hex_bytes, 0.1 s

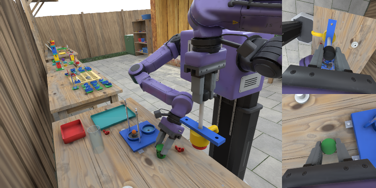R 37 485 516, -49 82 -28, -50 0 87, 38. L 150 199 396, 0 100 0, -87 0 -50, 31. Base. Camera 525, -4 41 91, 100 10 0

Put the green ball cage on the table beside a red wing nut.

7FE7FB800800800800738800800800800800800FFF800800800
